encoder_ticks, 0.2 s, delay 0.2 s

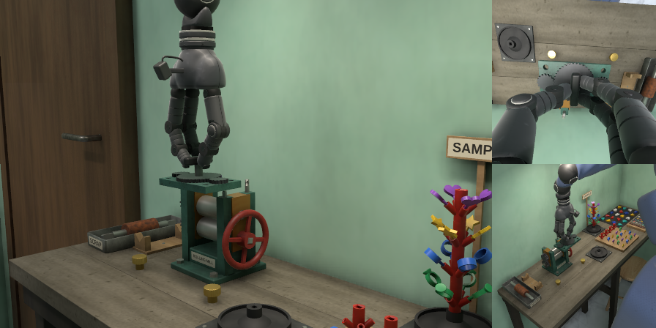R joints 137 24 -114 113 -69 38 77, 641 -42 1047, -1 1 -100, -18 98 1, 7, tips 0 -14 176, 15 16 178, -15 16 178. Torso joints 500. Camera 226 -844 1172, 53 83 -15, 84 -54 -1
3611,2319,748,3339,1259,2480,2928,7,0,-14,176,15,16,178,-15,16,178,500

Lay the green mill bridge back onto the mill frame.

3601,2249,733,3219,1249,2506,2871,0,0,16,158,15,-10,166,-15,-11,165,501
